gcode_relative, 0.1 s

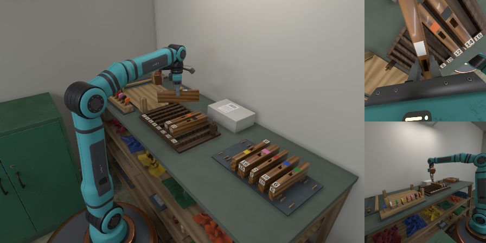R 613 219 1061, 2 -1 -100, -53 -85 0, 21. Base. Camera -12 -847 1610, 45 73 -51, 85 -53 -1

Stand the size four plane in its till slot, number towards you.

G91 G1 X-4.9 Y21.7 Z-6.3 A-0.1 B-0.2 C6.9 S0.4
